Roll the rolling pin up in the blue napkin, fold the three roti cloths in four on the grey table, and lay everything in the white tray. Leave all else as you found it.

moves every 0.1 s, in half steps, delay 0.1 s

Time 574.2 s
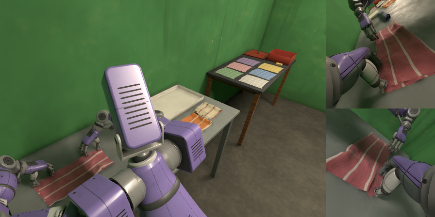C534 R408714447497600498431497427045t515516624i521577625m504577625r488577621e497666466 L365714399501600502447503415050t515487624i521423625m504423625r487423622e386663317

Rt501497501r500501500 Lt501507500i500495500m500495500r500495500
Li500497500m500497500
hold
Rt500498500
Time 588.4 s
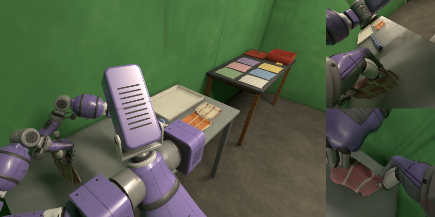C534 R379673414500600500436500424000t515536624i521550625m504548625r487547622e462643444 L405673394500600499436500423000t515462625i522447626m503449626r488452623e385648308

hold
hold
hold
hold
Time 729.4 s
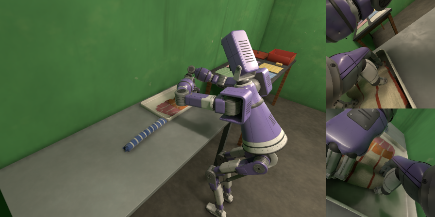C534 R554713625499600499435498424047t514517625i521581625m504577625r487577622e633675616 L578713607499600500435499424044t515481625i521420625m504423625r487425622e539660520

R504506506t501494500i501507500m500506500r500506500 L506506504t500505500i500494500m500490501r500495500
R506506506i501505500m500503500r500503500 L506506504t500505500i501495500m500491501r500495500
R506506506t500494500i500507500m500506500r500506500 L504508504t500505500i501495500m500491501r500495500
R504506506m500505500 L504508504i500500499m500493501
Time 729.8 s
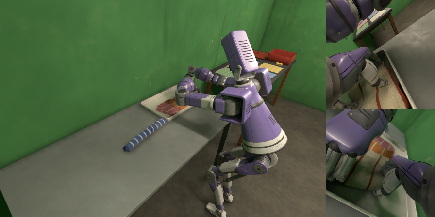C534 R555713626499600498435498424058t515512625i521587625m504583625r487583622e634675616 L579713608499600500435499424057t515486625i521414625m505415625r487419622e539660521

Rt500497500m500504500 Li500503500m499495501
R502506502i500501500 Lt500496500i499501500m499497501r500501500
Ri500499500 Lt500490499i500503500m500502500
Rt500502500r501497500 Lt501485498i500506500m500504500
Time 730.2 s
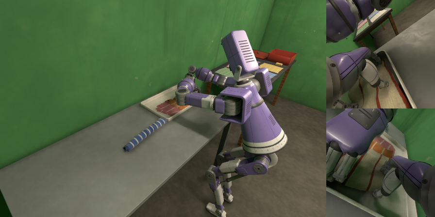C534 R556713626499600498435498424066t515508625i521591625m504587625r487587622e634675616 L579713608499600500435500424060t515489625i521414625m504413625r487416622e540660521

Rt500508500i500495501m500498500 Lt501487498i500507500m500505500r500502500
R500504502t501514499i500491501m500496500 L500504500t500494499m500505500r500504500
R500500500t501514499i500490501m500495500r500498500 L500500500t499499501m500504501r500505500
R500494502t500507499i500492500m500495500r500496500 L500494500t499502501m500504501r500505500
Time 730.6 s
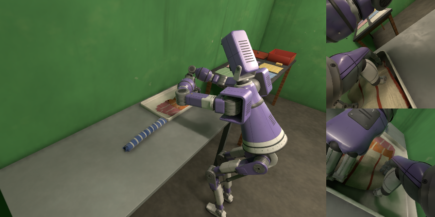C534 R556713626499600498435498424058t515515625i521589626m504586625r488584622e634675616 L579713608499600500435500424041t516474623i521420625m504418624r487419622e540660522

R502486502i500494500m500495500r500494500 L500484500t500502501r500504500
R500476500i500496499m500495500r500493500 L500474500i500501500m500502500r500504500
R500468500t499488501i500503500m500503500r500504500 L500468500t500508500m500501500r500498500
R498464498t500486501i500507500m500507500r500509500 L500464498t500511500i500498500m500498500r500494500
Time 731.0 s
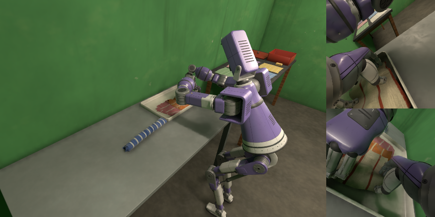C534 R556711627499600499435499424043t516522624i521580626m504580625r488579622e634674617 L579711608499600499435499424040t515476624i521421625m504421625r487424622e540659522

R498476498 L498474498t500513500i500495500m500495500r500491500
R498490498t500494500 L498488500
hold
hold
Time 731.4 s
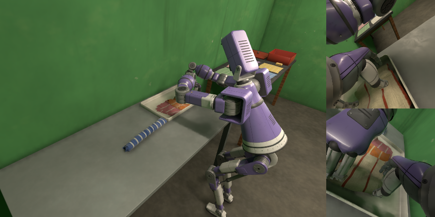C534 R555705626499600499435499424063t515508625i521586626m504586625r488587622e633672617 L579705608499600499435499424056t515489624i521418625m504418625r487417622e539656522

L500498500t500499500r500501500
R500494500 L500494500t500502500i500498500m500498500r500498500
R500488500 L500486498
R500476500 L500472498500498500500
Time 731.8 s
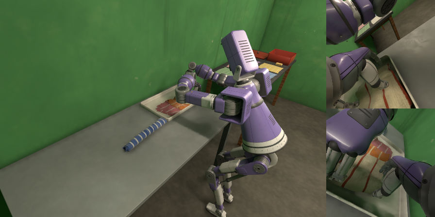C534 R555705626500600499435499424064t515507625i521586626m504586625r488587622e633672617 L579704608499600499435499424060t515491624i521416625m504416625r487416622e539656522

R502468500t500499500m500501500 L498462496500496500500
R502462500498502502500 L496456492500494498500
R504462502i500501500m500501500r500501500 L492454488500490498500
R504464502498502502500 L489456486502488498500
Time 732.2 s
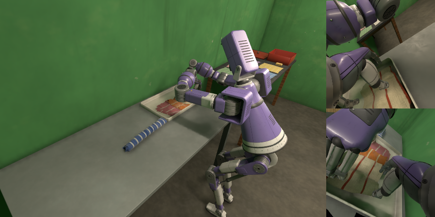C534 R556698626499600498434498425065t515507625i521586626m504587625r488587622e633670618 L578697607500600499437499422062t515492624i521415625m504415625r487414622e538653521

R504468502498504504500t500499500m500501500 L487460481502488500500i500499500m500499500r500499500
R512472504496506504500 L475466471502484500500e474474459
R522474509494506506500i500501500m500501500r500501500 L464468459502480498500t500502500i500498500m500498500r500498500
R532476513494508508500 L450470442502474498500
